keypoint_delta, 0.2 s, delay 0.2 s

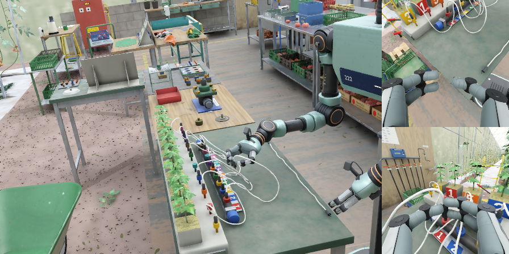R 73 679 1196, -65 14 -75, -76 0 65, 2, tips 0 -11 129, 12 5 131, -12 9 131. L 345 705 928, -62 73 29, 60 20 78, 21, tips 0 19 129, 12 -18 130, -12 -18 130. Base. Camera 843, -5 40 92, 99 12 0

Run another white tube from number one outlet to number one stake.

R501500501497499502503499496t500517488i500485490m500485491 L501500501497498495502500502t500500500i500500500m500499500 B502503531
